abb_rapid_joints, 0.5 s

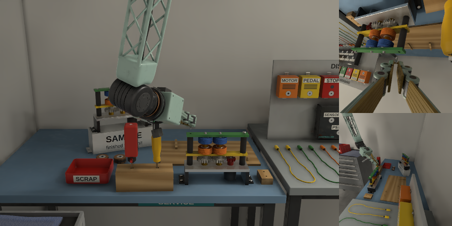R joints -42 60 106 -70 68 -19, 721 230 195, 43 -79 -44, 86 51 -7, 9. Torso joints 328. Camera -236 840 563, 84 -47 -29, -49 -87 0
MoveAbsJ [-42.3,60.1,106.5,-70.3,67.8,-18.8], vmax, fine, tool0;
g_MoveTo 8.9;
Set_torso [328.2];

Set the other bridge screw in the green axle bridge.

MoveAbsJ [-44.4,67.8,103.3,-74.5,79.9,-8.7], vmax, fine, tool0;
g_MoveTo 0.0;
